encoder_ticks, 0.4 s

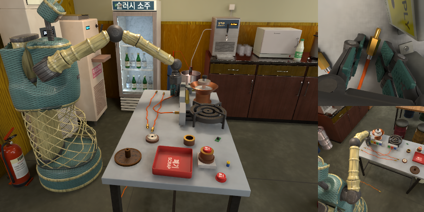R joints 119 -14 -7 62 15 -58 -44, 955 -89 818, 0 0 -100, 71 -71 0, 31. Torso joints 508. Camera 749 -1650 1448, 5 90 -43, 100 -5 0
3406,1894,1972,2753,2216,1386,1545,31,508

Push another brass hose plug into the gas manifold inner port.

3403,1895,1973,2752,2217,1388,1544,3,507
